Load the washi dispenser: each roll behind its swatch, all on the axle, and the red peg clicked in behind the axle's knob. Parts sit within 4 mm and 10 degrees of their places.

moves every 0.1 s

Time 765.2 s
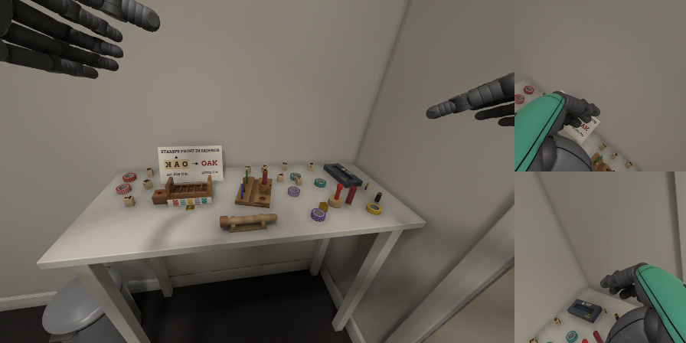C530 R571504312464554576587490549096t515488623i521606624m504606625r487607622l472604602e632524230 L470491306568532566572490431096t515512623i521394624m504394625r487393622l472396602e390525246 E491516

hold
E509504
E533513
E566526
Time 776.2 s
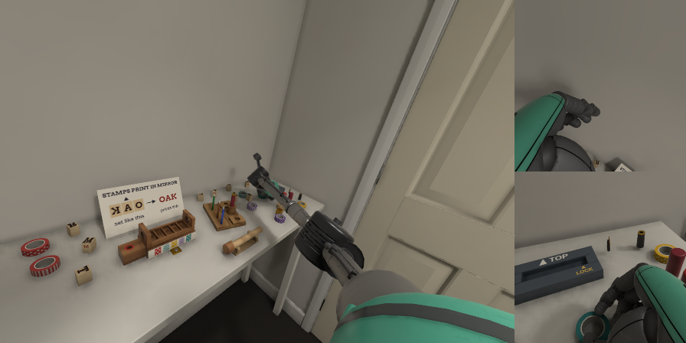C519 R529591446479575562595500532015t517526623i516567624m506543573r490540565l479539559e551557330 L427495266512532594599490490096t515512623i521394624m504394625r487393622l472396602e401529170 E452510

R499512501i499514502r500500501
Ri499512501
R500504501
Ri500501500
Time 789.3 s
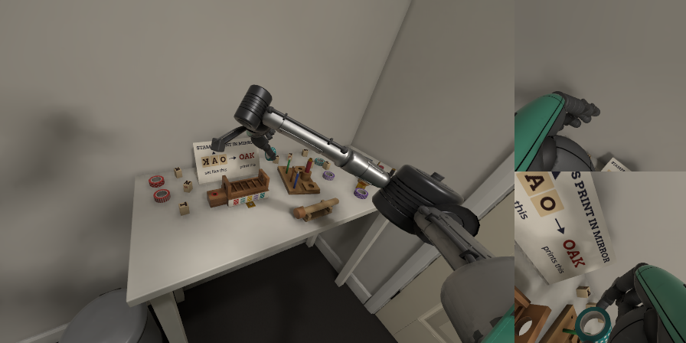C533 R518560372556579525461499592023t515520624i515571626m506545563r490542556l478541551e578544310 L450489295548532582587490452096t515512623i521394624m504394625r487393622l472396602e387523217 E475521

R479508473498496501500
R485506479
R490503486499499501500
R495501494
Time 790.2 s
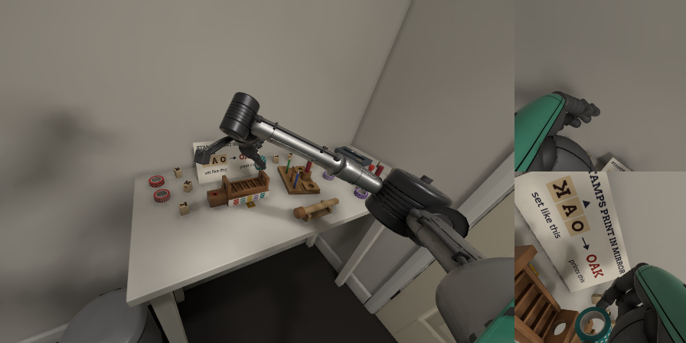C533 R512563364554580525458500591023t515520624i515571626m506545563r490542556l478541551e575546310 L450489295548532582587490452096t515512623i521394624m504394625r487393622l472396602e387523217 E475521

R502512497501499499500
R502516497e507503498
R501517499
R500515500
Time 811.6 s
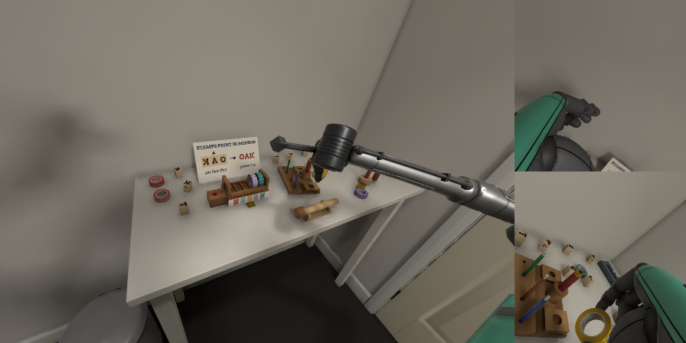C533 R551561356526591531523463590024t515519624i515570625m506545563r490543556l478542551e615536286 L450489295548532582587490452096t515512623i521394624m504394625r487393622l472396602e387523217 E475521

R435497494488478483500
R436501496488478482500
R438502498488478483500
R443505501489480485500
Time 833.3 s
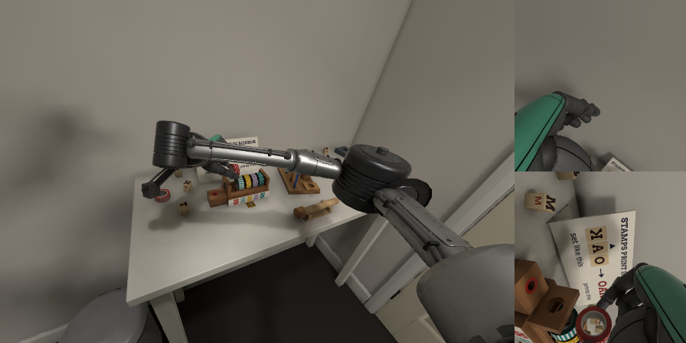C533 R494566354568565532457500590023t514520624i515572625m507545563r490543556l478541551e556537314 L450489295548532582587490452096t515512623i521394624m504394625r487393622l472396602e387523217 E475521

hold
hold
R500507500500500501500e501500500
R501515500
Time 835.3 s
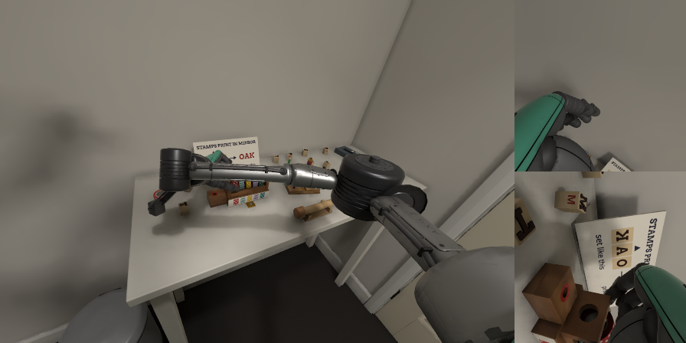C533 R494577354569565533457499590023t513521624i514572625m507545563r490543556l478542551e556541313 L450489295548532582587490452096t515512623i521394624m504394625r487393622l472396602e387523217 E475521

hold
hold
R500498499
R500495499
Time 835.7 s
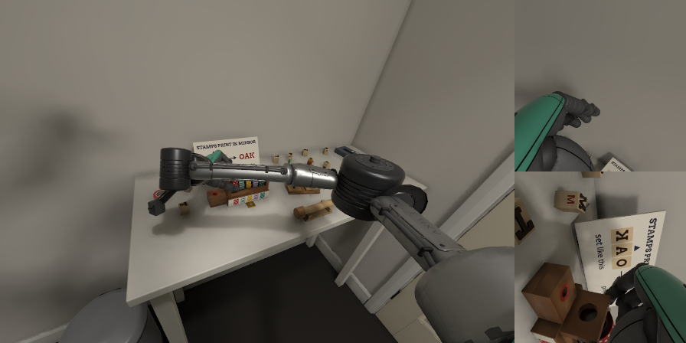C533 R494576354569565533457499590023t514521624i514572625m507545563r490543556l478542551e556541313 L450489295548532582587490452096t515512623i521394624m504394625r487393622l472396602e387523217 E475521

R500491499
R499486499
R499483499
R500484499
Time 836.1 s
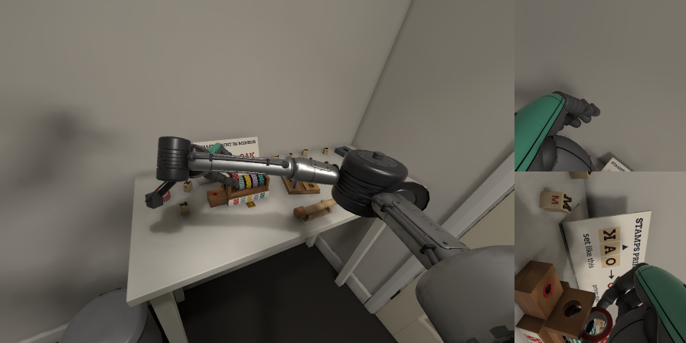C533 R494571354569565533457499590023t515521624i515572625m507545563r490543556l478542551e556540314 L450489295548532582587490452096t515512623i521394624m504394625r487393622l472396602e387523217 E475521

R500489500
R500493500
hold
hold
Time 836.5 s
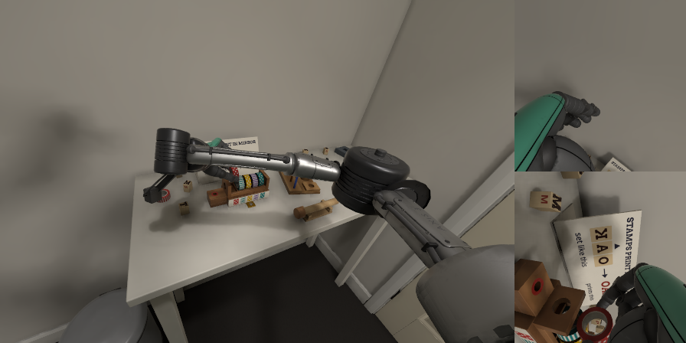C533 R494568354569565533457499590023t515521624i515572625m507545563r490543556l478542551e556538314 L450489295548532582587490452096t515512623i521394624m504394625r487393622l472396602e387523217 E475521

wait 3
R501500500
hold
R500500500
hold
hold
R501501500498500504500e506498500
R501501500496499509500
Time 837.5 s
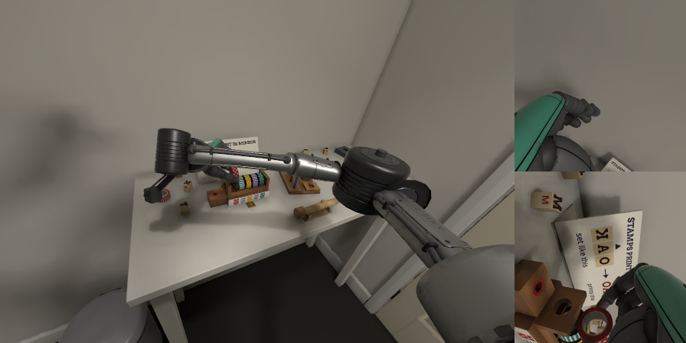C533 R494569354567567532457499590023t515521624i515572625m507545563r490543556l478542551e557538314 L450489295548532582587490452096t515512623i521394624m504394625r487393622l472396602e387523217 E475521

R502501500495499510500
R502502500495499510500t500512498i502488498
R501502501495499510500
R501502501496499510500
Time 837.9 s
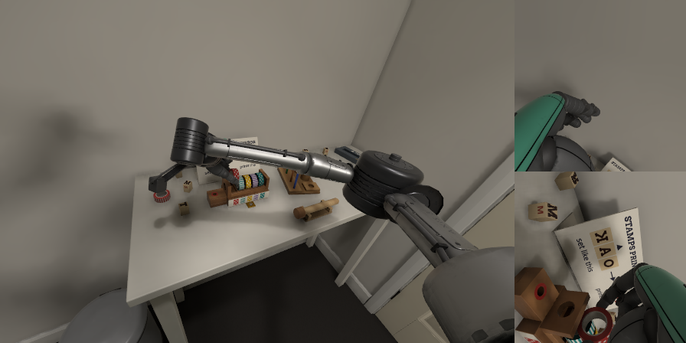C533 R494570354556578528456499590023t515520624i515572625m507545563r490543556l478542551e563540313 L450489295548532582587490452096t515512623i521394624m504394625r487393622l472396602e387523217 E475521

R501505500498499507500
R501508500
R500508500
R500508500
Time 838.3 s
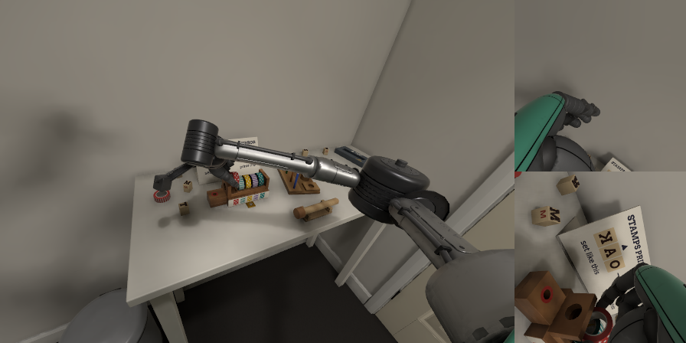C533 R494573354551582527455498589023t515520624i515572625m507545563r490543556l478542551e565542313 L450489295548532582587490452096t515512623i521394624m504394625r487393622l472396602e387523217 E475521

R500506500
R501504500
hold
hold
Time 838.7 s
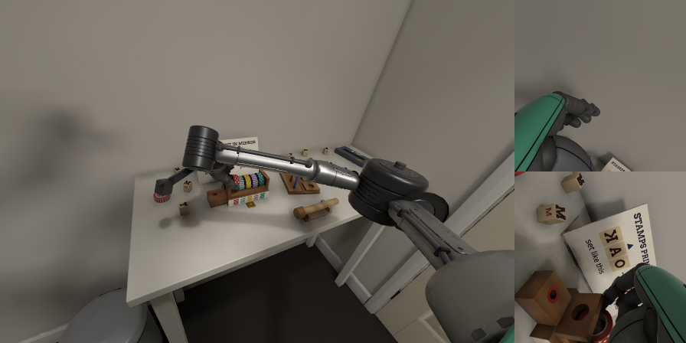C533 R495575354551582527455498589023t515521624i515572625m507545563r490543556l478542551e566543313 L450489295548532582587490452096t515512623i521394624m504394625r487393622l472396602e387523217 E475521

hold
R500501500499501499500
R500502500
R500503500500500499500
R500503499501500498500
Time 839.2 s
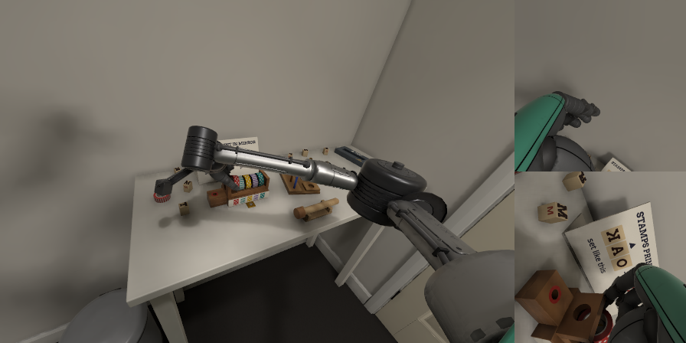C533 R495576354552582526456499590023t514521624i515572625m507545563r490543556l478542551e565543313 L450489295548532582587490452096t515512623i521394624m504394625r487393622l472396602e387523217 E475521

R500502499
R500502499501500499500
R500502499
R500502499500500499500
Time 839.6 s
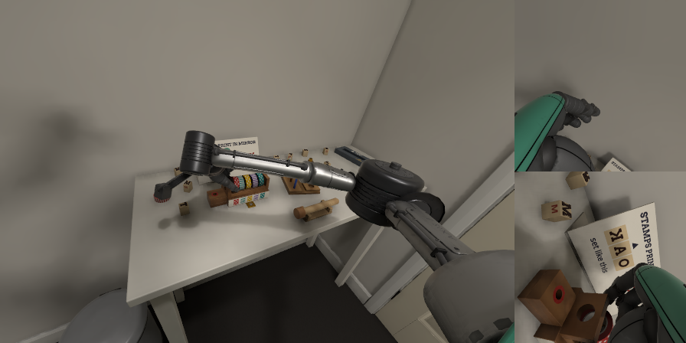C533 R495577354553580527456499590023t514521624i515572625m507545563r490543556l478542551e564543313 L450489295548532582587490452096t515512623i521394624m504394625r487393622l472396602e387523217 E475521

R500501500500500499500
hold
hold
Rt501509499i501491499
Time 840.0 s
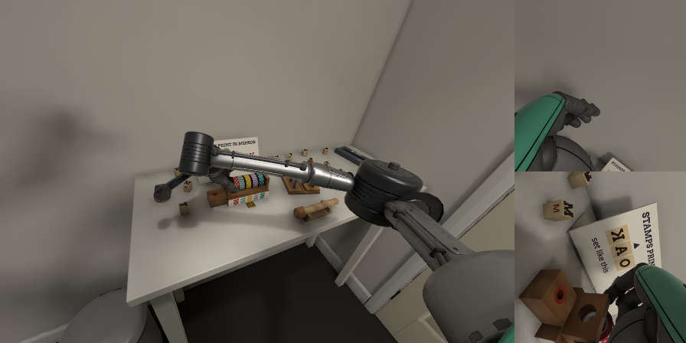C533 R495577354554580527456499590023t514521624i515572625m507545563r490543556l478542551e564543313 L450489295548532582587490452096t515512623i521394624m504394625r487393622l472396602e387523217 E475521

R500500500500500501500t500503500i500497500
Rt500499500i500501500
Rt500499500i500501500
Rt500498500i500502500
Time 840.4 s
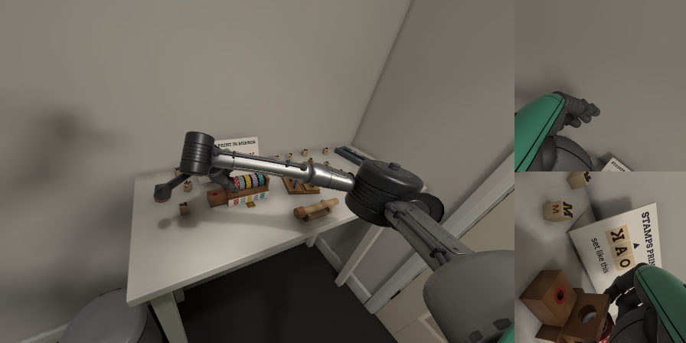C533 R494577354553580527456499590025t514519625i515574626m507545563r490543556l478542551e564543313 L450489295548532582587490452096t515512623i521394624m504394625r487393622l472396602e387523217 E475521

R500498499500500499500t500498500i500502500
R500495499t500497500i500503500
R501491500
R503484499m500499503r500499502l500499501
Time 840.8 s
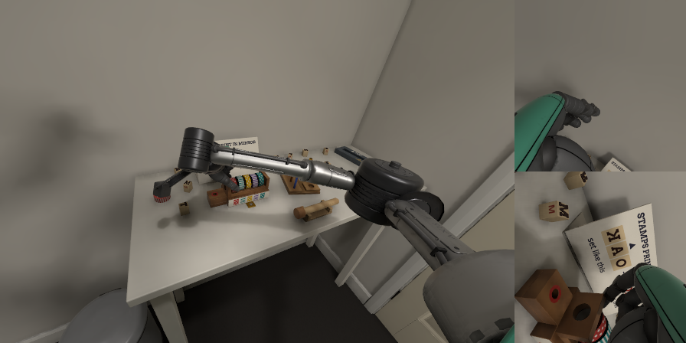C533 R495575354554580527456499590030t514516625i515577626m507545563r490543556l478542551e564543313 L450489295548532582587490452096t515512623i521394624m504394625r487393622l472396602e387523217 E475521

R507477498500500501500m500499507r500497503l501498505e507488501
R515474495498500504500m500498507r500498506l500499503
R525475492496500506500t501500500m500499507r500499504l501498506
R537479488495500509500m500500505
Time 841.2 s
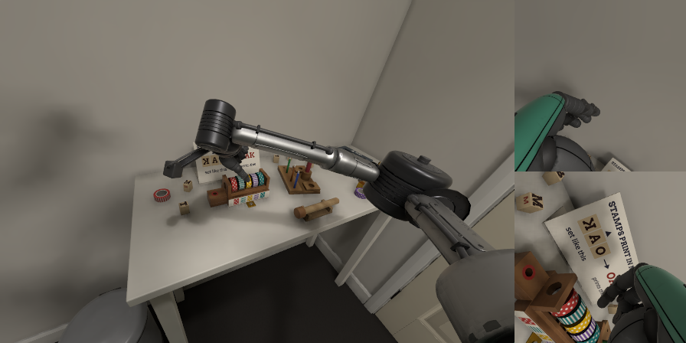C533 R503564351548584524456499590029t515516625i515577626m507543571r490541561l478540556e572538312 L450489295548532582587490452096t515512623i521394624m504394625r487393622l472396602e388523217 E475521

R545485486495501511500r500500502
R550494484494501512500m500501502r500500502l500500502
R552503484493500512500r500500502
R552512484493500512500r500500502
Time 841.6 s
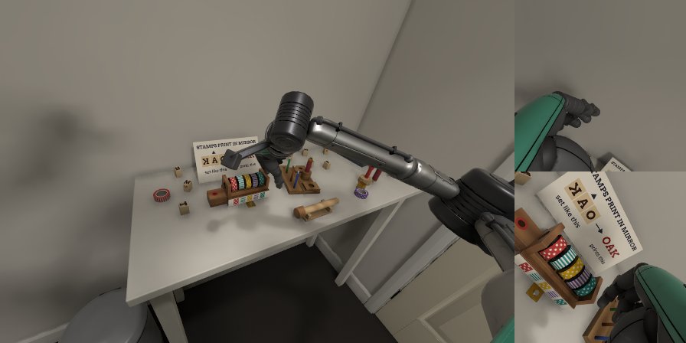C533 R524563344532593517456499590030t515516625i515577626m507544574r490541564l478539559e597538302 L450489295548532582587490452096t515512623i521394624m504394625r487393622l472396602e387523217 E475521

R549518484493501512500r500500502
R541522486494501510500r500500502
R532523489495501508500
R521518493497500505500
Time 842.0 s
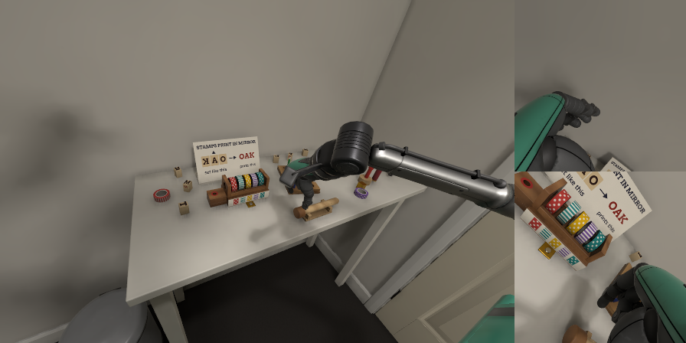C533 R540573338519598509457500590030t515516625i515577626m507544574r490541566l478539559e618534281 L450489295548532582587490452096t515512623i521394624m504394625r487393622l472396602e387523217 E475521

R512512497498500503500
R505506499
hold
hold
hold
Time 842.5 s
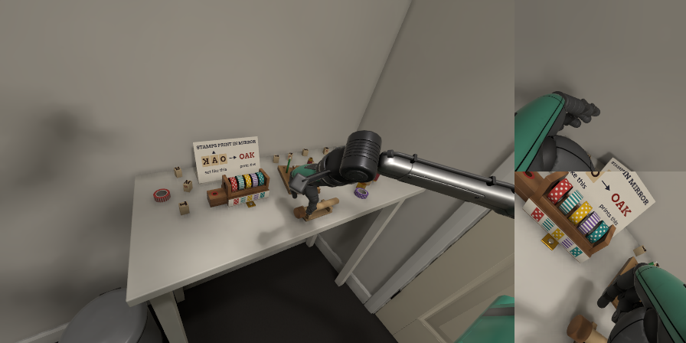C533 R542575338517598508457500590030t515516625i515577626m507544574r490541566l478539559e622532276 L450489295548532582587490452096t515512623i521394624m504394625r487393622l472396602e387523217 E475521

R500505500
R501511501
R502515501
R501516501
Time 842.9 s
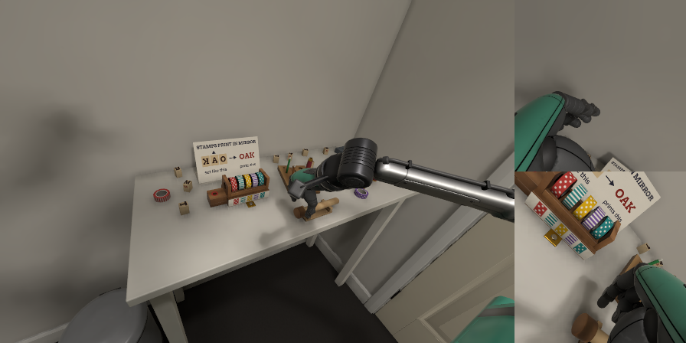C533 R542579338517598508457500590030t515516625i515577626m507544574r490541566l478539559e622532276 L450489295548532582587490452096t515512623i521394624m504394625r487393622l472396602e387523217 E475521

R501514500
R501510500
R500505500
hold
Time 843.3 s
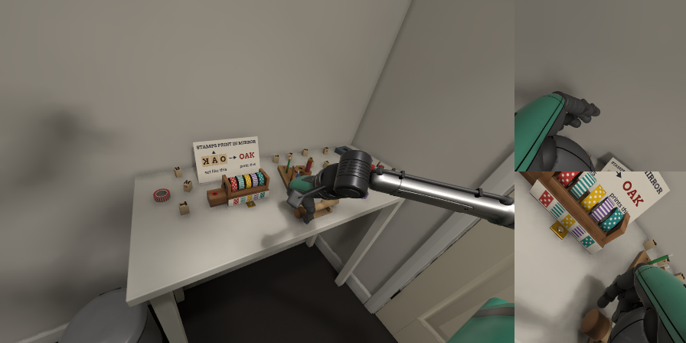C533 R542584338517598508457500590030t515516625i515577626m507544574r490541566l478539559e622532276 L450489295548532582587490452096t515512623i521394624m504394625r487393622l472396602e387523217 E475521

hold
hold
Rt500505500i500494500
hold
Rt500505500i500494500
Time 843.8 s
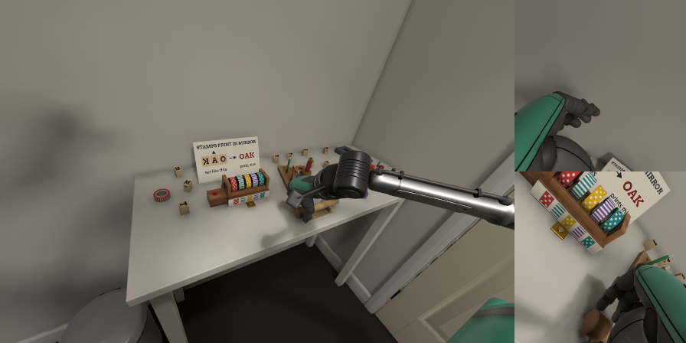C533 R542584338517598508457500590024t515519625i515573626m507544574r490541566l478539559e622532276 L450489295548532582587490452096t515512623i521394624m504394625r487393622l472396602e387523217 E475521

Rt500505500i500494500
Rt500504500i500494500
Rt500504500i500494500
Rt500505500i501493500
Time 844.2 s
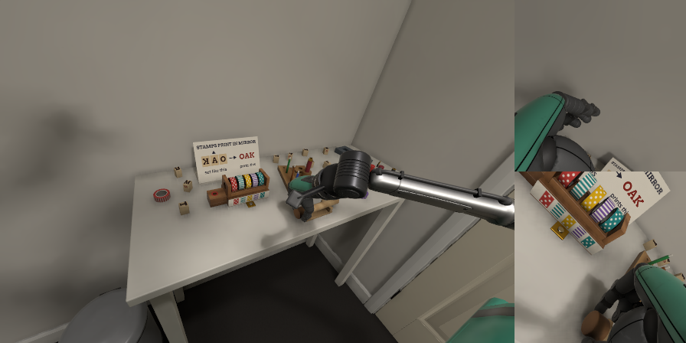C533 R542584338517598508457500590017t515524625i515567626m507544574r490541566l478539559e622532276 L450489295548532582587490452096t515512623i521394624m504394625r487393622l472396602e387523217 E475521

Rt500505500i500498500
Rt500509498i501489497
Rt502527491i504473489m500500498r500500498l501500498
Rt505541481i509459478m500500497r500500497
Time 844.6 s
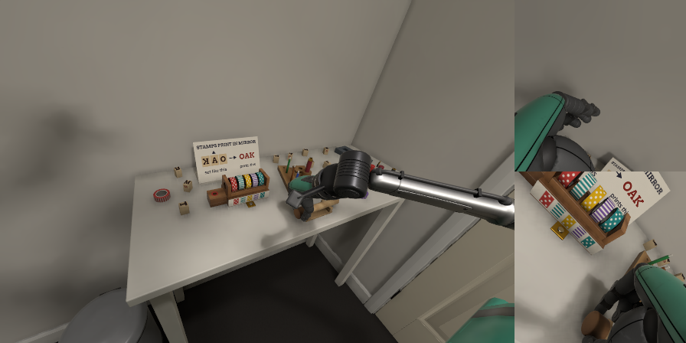C533 R542584338517598508457500590013t515526625i515564626m507544573r490541565l479539558e622532276 L450489295548532582587490452096t515512623i521394624m504394625r487393622l472396602e387523217 E475521

Rt506545477i510457474l501500497
R501498499t506545477i510456474m500500497r500500497
R501495500m500500497r500500497l500500498
R500489500t505542479i510454473m500500497l500500498
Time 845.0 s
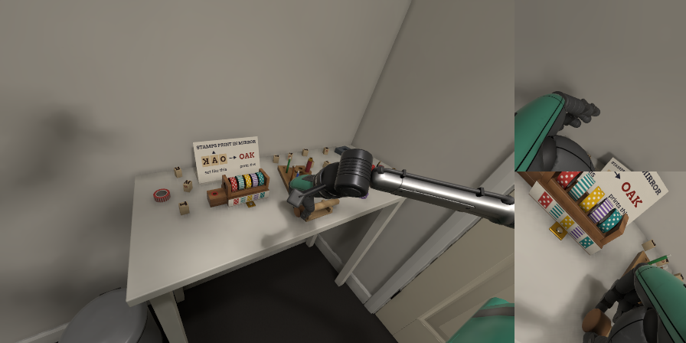C533 R542583338517598508457500590011t516529624i515567626m507544570r490540562l479539556e622532275 L450489295548532582587490452096t515512623i521394624m504394625r487393622l472396602e387523217 E475521

R499483500m500500497r500500497l500500498
R499479500
R497477500m500500497r500501497l500501498
R492476499501500500500
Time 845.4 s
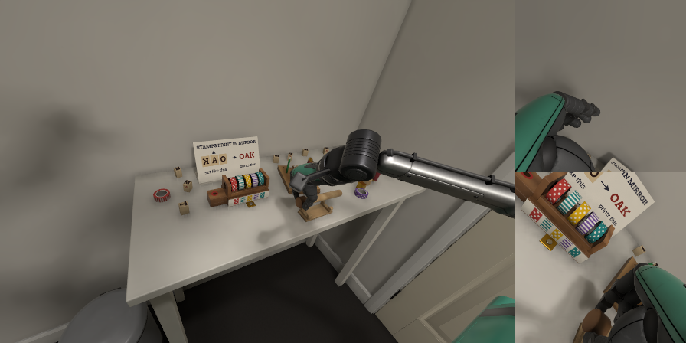C533 R542575338517598508457500590011t516529624i515567626m507544566r490540559l479540554e621532276 L450489295548532582587490452096t515512623i521394624m504394625r487393622l472396602e387523217 E475521

R485475498502500500500m500500497l500501498
R477474498503500500500r499501498
R470474498503500501500e478506530
R462475497504500501500m500501499l500501499e470506536
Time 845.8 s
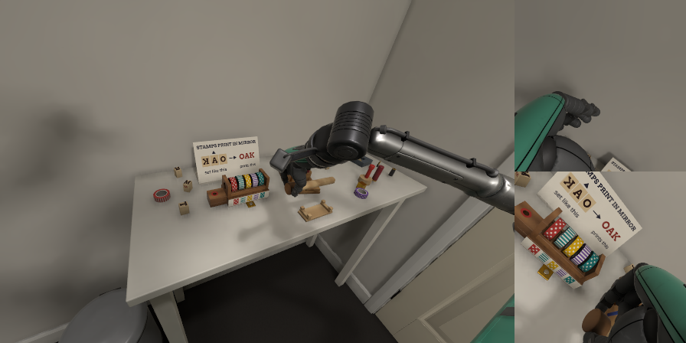C533 R530562338516598512457496590011t516529624i515567626m507544564r490542556l478541552e615535286 L450489295548532582587490452096t515512623i521394624m504394625r487393622l472396602e387523217 E475521

R454476496505500501500e461505541
R447481495505500501500
R443485495506500501500
R441489495507500502500
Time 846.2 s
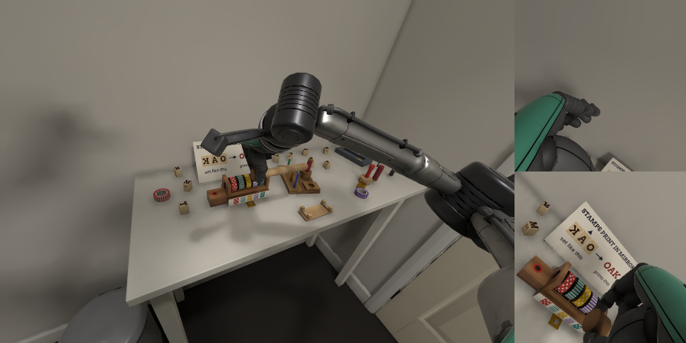C533 R510555336515597519457489590012t516529624i515567626m507545563r490542556l478542551e595537303 L450489295548532582587490452096t515512623i521394624m504394625r487393622l472396602e387523217 E475521

R440494494507500502500
R440500494506500502500e442500520
R440506494507500502500i510452472r500501500e444499514
R441511494507500502500e447502509
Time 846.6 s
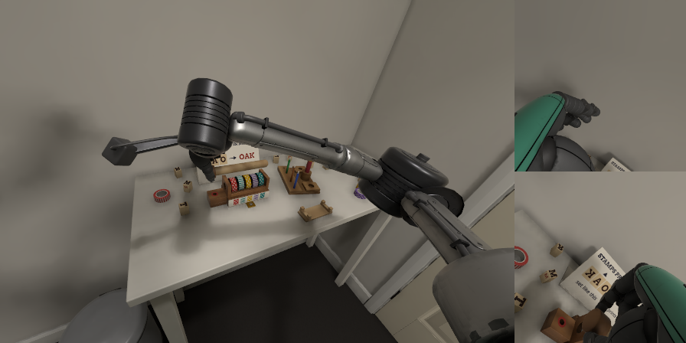C533 R480556334512595530458478588012t516529624i515567626m507545563r490542556l478542551e569537313 L450489295548532582587490452096t515512623i521394624m504394625r487393622l472396602e387523217 E475521

R443517494506500502500e448505504
R447520495506500502500e454507500
R452524495506500502500e459509496
R460526496505499502500e465511494
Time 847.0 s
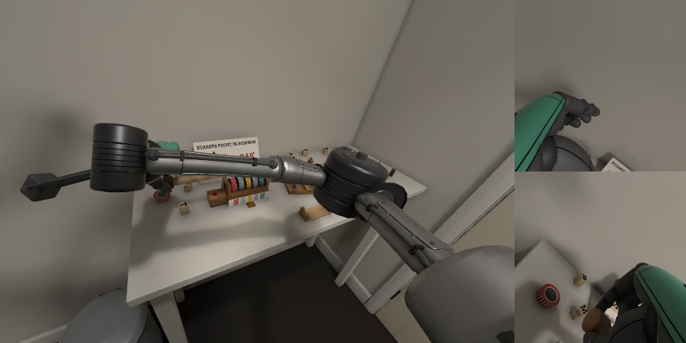C533 R458565332510592537459470586012t516529624i515567626m507545563r490543556l478542551e548540313 L450489295548532582587490452096t515512623i521394624m504394625r487393622l472396602e387523217 E475521

R468527497504499502500e474511494
R480527500e485511496
R493523504502500501500
R503517506
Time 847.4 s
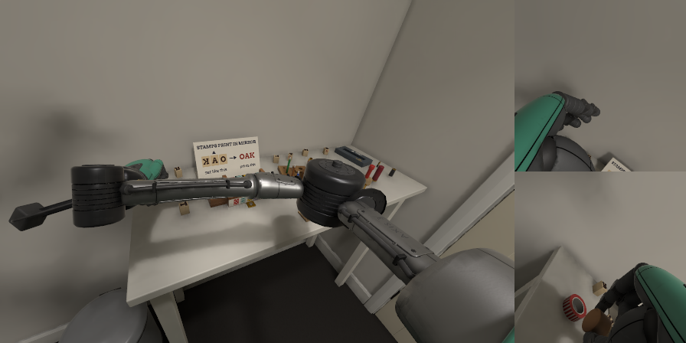C533 R451575333509591541460466585012t516529624i515567626m507545563r490543556l478542551e540544311 L450489295548532582587490452096t515512623i521394624m504394625r487393622l472396602e388523217 E475521

R509510505
R508505503
hold
hold
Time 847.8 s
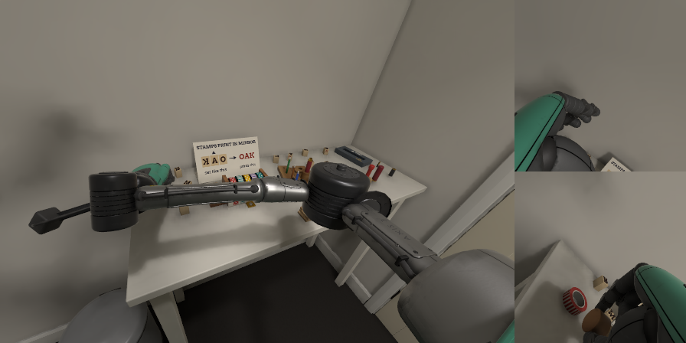C533 R453577334509591541460466585012t516529624i515567626m507545563r490543556l478542551e543546311 L450489295548532582587490452096t515512623i521394624m504394625r487393622l472396602e387523217 E475521

hold
R503500501500499501500
R506501501
R509502502499499501500
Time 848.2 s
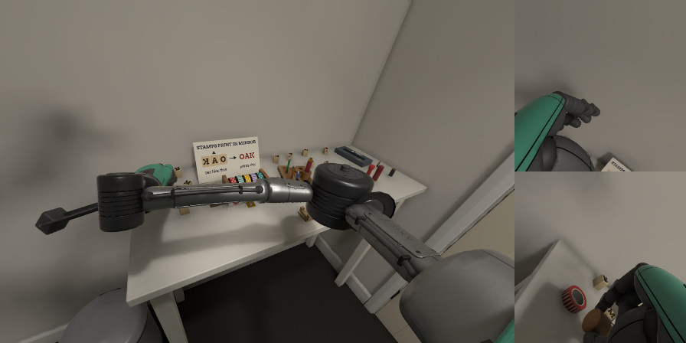C533 R455578335507591541459465584012t516529624i515567626m507545563r490543556l478542551e545546312 L450489295548532582587490452096t515512623i521394624m504394625r487393622l472396602e387523217 E475521

R510502503499499501500
R511500504
R511499505
R513499506
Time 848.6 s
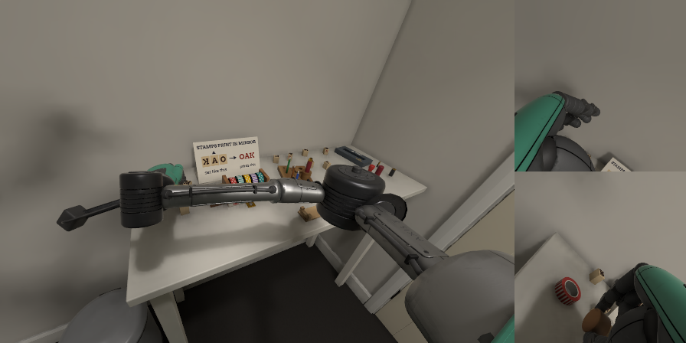C533 R460578337506591540459466584012t516529624i515567626m507545563r490543556l478542551e550547312 L450489295548532582587490452096t515512623i521394624m504394625r487393622l472396602e387523217 E475521

R515500507
R516499507e517496501
R517499508e518496501
R517499508e519497500
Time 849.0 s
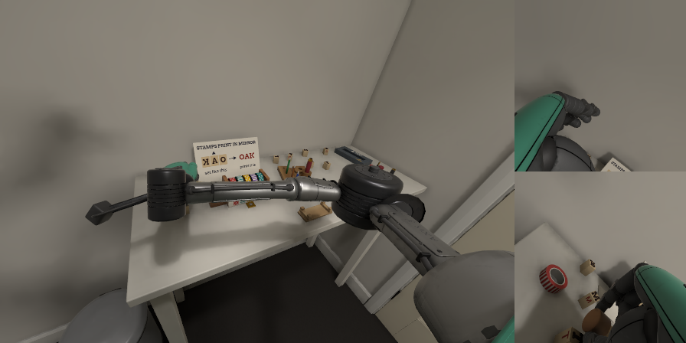C533 R466578340506591540459466584012t516529624i515567626m507545563r490543556l478542551e558546313 L450489295548532582587490452096t515512623i521394624m504394625r487393622l472396602e387523217 E475521

R517500508
R517499508t504540480
R518500507
R517499507
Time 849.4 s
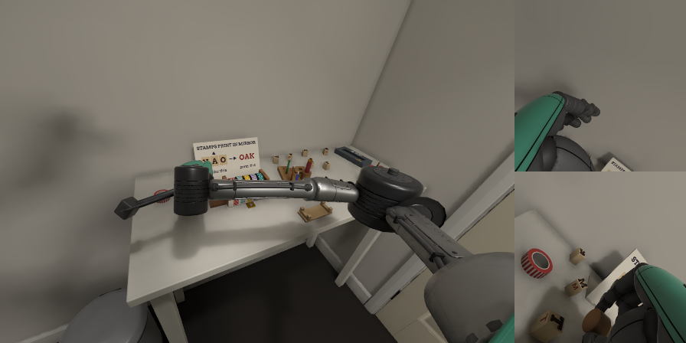C533 R474578343506591540459466584012t515529624i515567626m507545563r490543556l478542551e566546312 L450489295548532582587490452096t515512623i521394624m504394625r487393622l472396602e387523216 E475521

R517499508
R517499508
R517499508
R514499506
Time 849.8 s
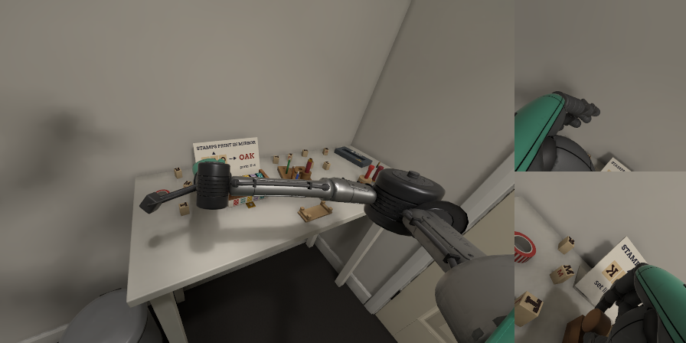C533 R481578347506591540459466584012t515529624i515567626m507545563r490543556l478542551e574546311 L450489295548532582587490452096t515512623i521394624m504394625r487393622l472396602e387523216 E475521

R510499504
R505500502
hold
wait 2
R500499500
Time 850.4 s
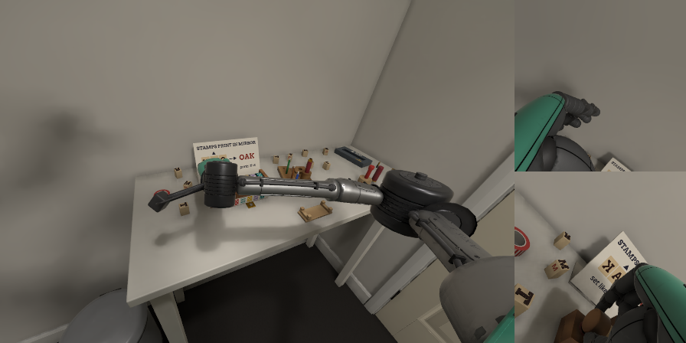C533 R483578348506591540459466584012t515529624i515567626m507545563r490543556l478542551e576546310 L450489295548532582587490452096t515512623i521394624m504394625r487393622l472396602e387523216 E475521

R501499502499500500500
R503499503e504496500
R505500502e505496500
R505499502
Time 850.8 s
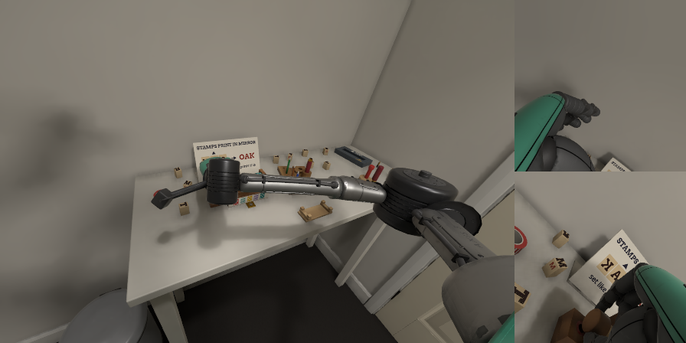C533 R484578349506592539459466585012t515529624i515567626m507545563r490543556l478542551e578544310 L450489295548532582587490452096t515512623i521394624m504394625r487393622l472396602e387523217 E475521

R505499502
R505499502
R506500502
R506500502
